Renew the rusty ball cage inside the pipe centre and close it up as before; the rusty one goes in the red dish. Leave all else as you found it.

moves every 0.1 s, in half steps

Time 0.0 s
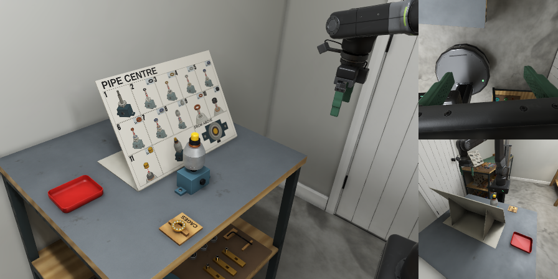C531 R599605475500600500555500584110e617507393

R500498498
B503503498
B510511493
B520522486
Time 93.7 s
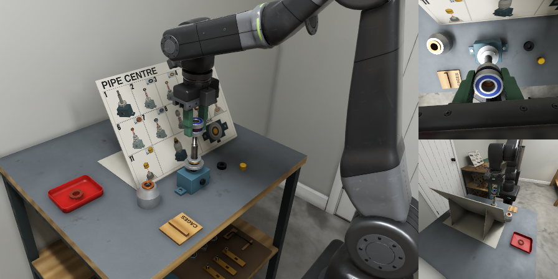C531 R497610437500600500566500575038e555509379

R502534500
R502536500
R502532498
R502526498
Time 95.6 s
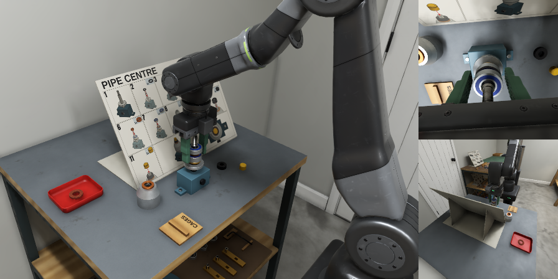C531 R497628438500600500566500575053e548512385

R502498498
R502484498
R502460498
R502434500
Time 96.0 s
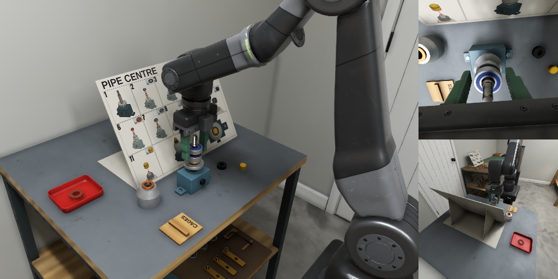C531 R497624437500600500566500575053e549511383

R502416500
R490420492500500500520
R469442483
R445472470
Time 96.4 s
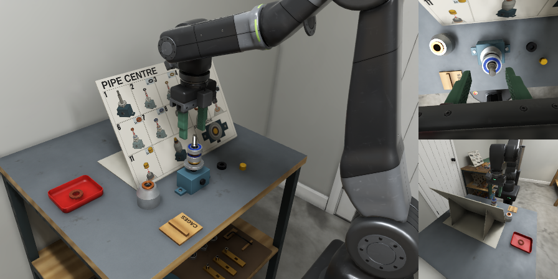C531 R494609436500600500566500575053e554509379

R426504459
R424534453
R436560453
R450576454
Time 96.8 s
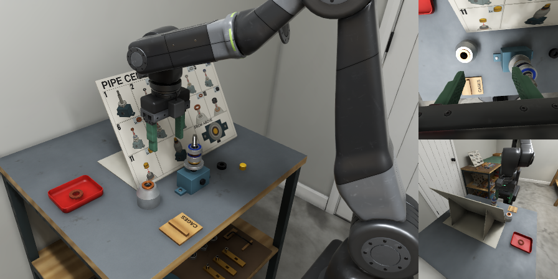C531 R479615427501600500566499575073e544512379

R458584456
R464576462
R475558471
R485536483
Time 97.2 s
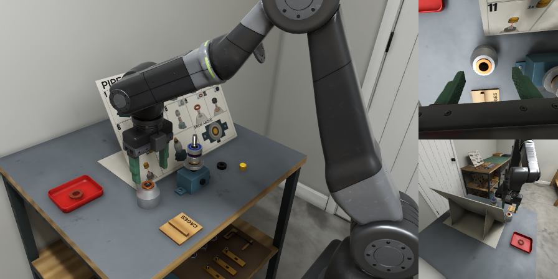C531 R471631419501600500566499575073e534517379

R496514492
hold
hold
R502498500
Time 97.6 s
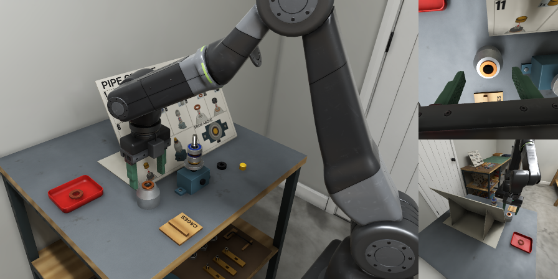C531 R470633418500600500566500575073e532518378

R502502500
R500520500
R500540502
R502552502
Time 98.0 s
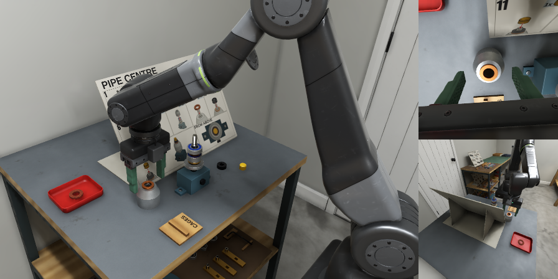C531 R470637418500600500566500575073e530520379

R502554500
R502546498
R502534498
R504516500
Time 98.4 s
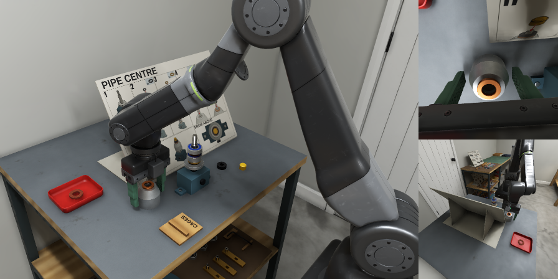C531 R470647418500600500566500575073e524524381

hold
R502498500
R502498500500500502460
R502498500500500502460
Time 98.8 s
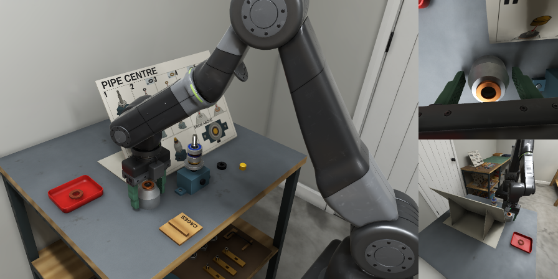C531 R470648418500600500566500575073e524524381

R502498500500500500460
hold
hold
hold
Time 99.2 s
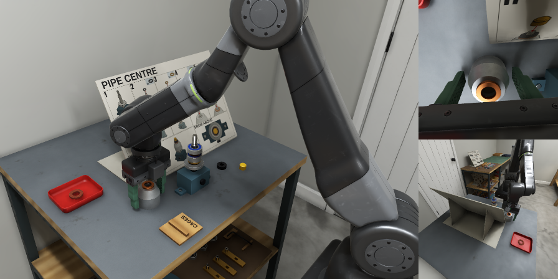C531 R470648418500600500566500575073e524524381

hold
R502498500500500500460
R502498500500500500490
R502498500500500500490
R502494500500500500490
R504476500
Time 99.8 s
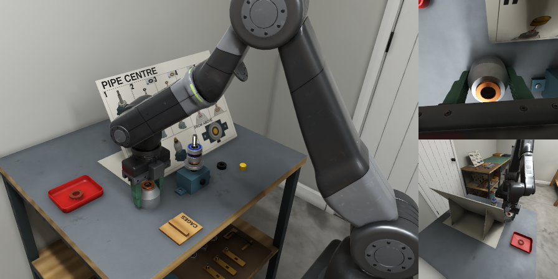C531 R470648418500600500566500575057e524524382

R504452500
R506432502
R510420506
R517418511
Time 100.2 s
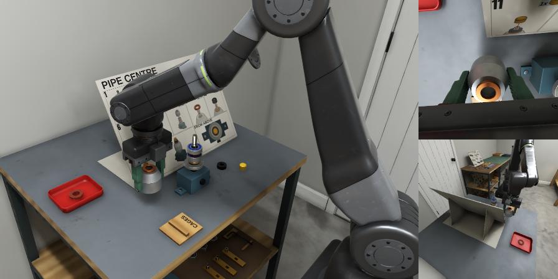C531 R471633419500600500566500575057e531519379

R525424517
R533432523
R537434526
R535432524
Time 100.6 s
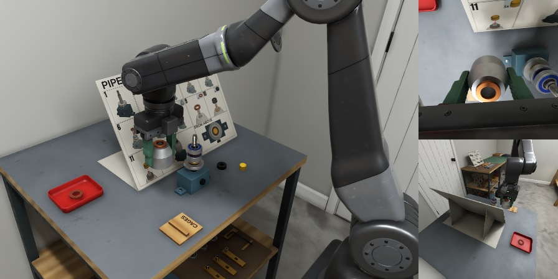C531 R478619424500600500566500575057e542513378

R533430523
R539436526
R547446532
R556462538
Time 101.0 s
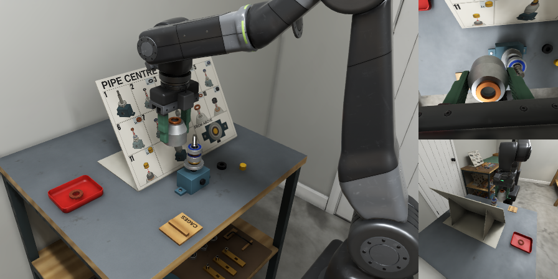C531 R487607430500600500566500575057e551510377

R560478539
R556494536
R545502526
R525502515
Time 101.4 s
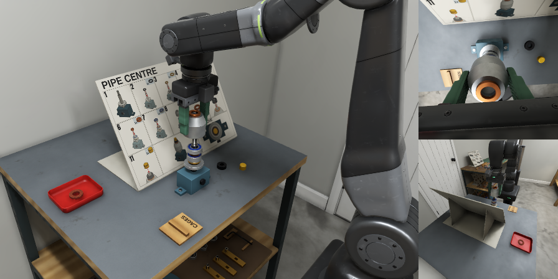C531 R497607437500600500566500575057e556508379

R510498504
hold
hold
R500512498
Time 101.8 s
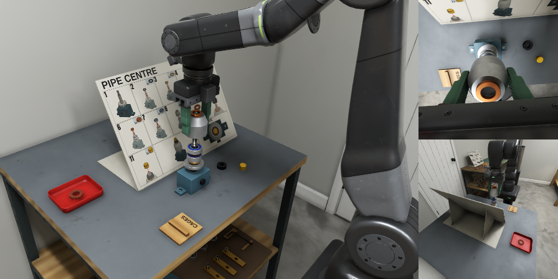C531 R497607437500600500566500575057e557508379

R500528498
R500536498
R502536500
R502534500
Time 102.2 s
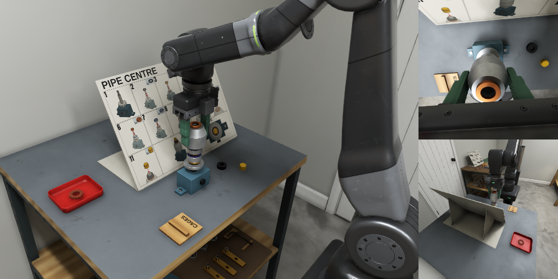C531 R497616438500600500566500575057e553509381

R502528498
R502526498
R502528498
R502528500
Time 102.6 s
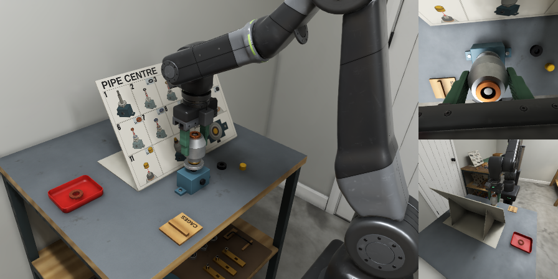C531 R497623437500600500566500575057e550511383

R502526498
R502524498
R502520498
R502510500
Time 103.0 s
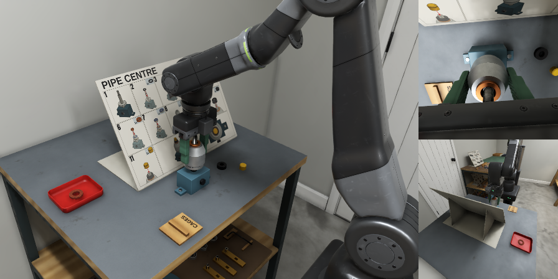C531 R497629437500600500566500575057e548512385

hold
hold
hold
R502500498500500500515
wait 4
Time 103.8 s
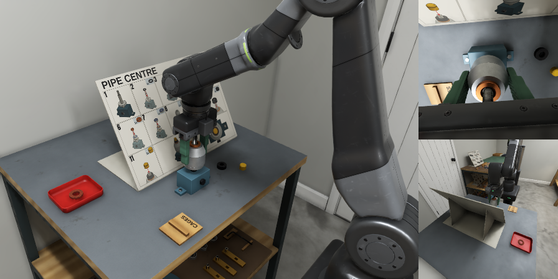C531 R497629437500600500566500575057e547512385

hold
hold
hold
R502486500
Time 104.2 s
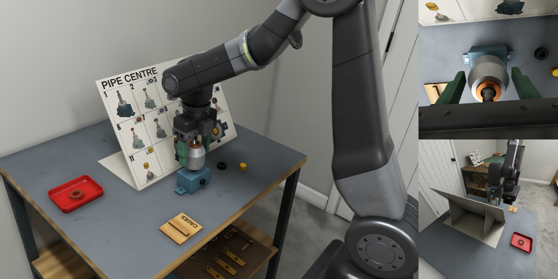C531 R497629437500600500566500575072e547512385

R502462500
R502436498
R500414498
R506416506
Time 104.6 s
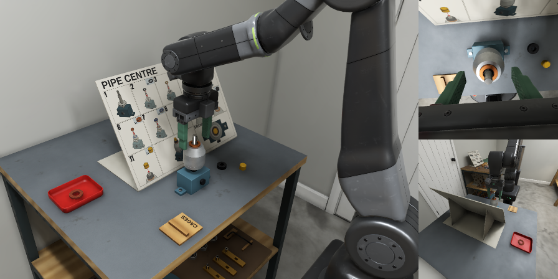C531 R497614437500600500566500575072e553510381

R519436515
R536468532500500500470
R554498552
R557530559
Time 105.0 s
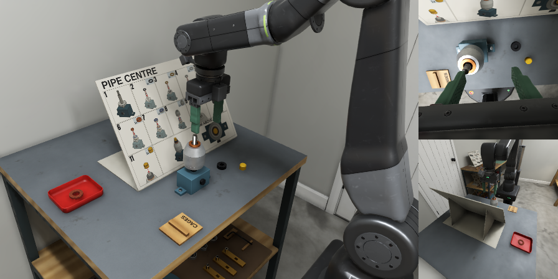C531 R506609446499600500566500575072e558508381

R548562552
R536584540
R530590535
R528590533
